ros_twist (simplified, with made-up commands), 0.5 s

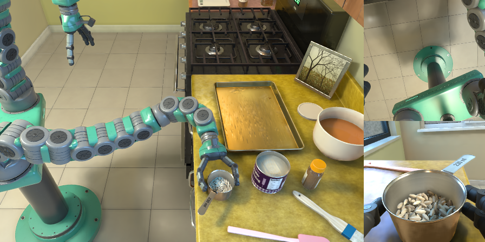R 775 -648 33, -14 -96 -26, -99 15 -1, 87, tips 0 -52 146, 12 52 147, -12 52 147. L 429 -82 267, 0 0 -100, -49 -87 0, 126, tips 0 75 145, 12 -74 147, -12 -74 147. Camera 504 -1096 785, 22 70 -68, 95 -31 0

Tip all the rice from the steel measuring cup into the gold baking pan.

right_twist: {linear: {x: -0.001, y: -0.004, z: -0.001}, angular: {x: 0.00, y: 0.00, z: 0.00}}
right_gripper: {position: 0.082}
right_thumb: {thumb_x: 0.000, thumb_y: 0.012, thumb_z: -0.002}
right_index: {index_x: 0.000, index_y: -0.011, index_z: 0.000}
right_middle: {middle_x: 0.000, middle_y: -0.011, middle_z: 0.000}
left_twist: {linear: {x: 0.000, y: 0.000, z: 0.000}, angular: {x: 0.00, y: 0.00, z: 0.00}}
left_gripper: {position: 0.126}
left_thumb: {thumb_x: 0.000, thumb_y: 0.000, thumb_z: 0.000}
left_index: {index_x: 0.000, index_y: 0.000, index_z: 0.000}
left_middle: {middle_x: 0.000, middle_y: 0.000, middle_z: 0.000}
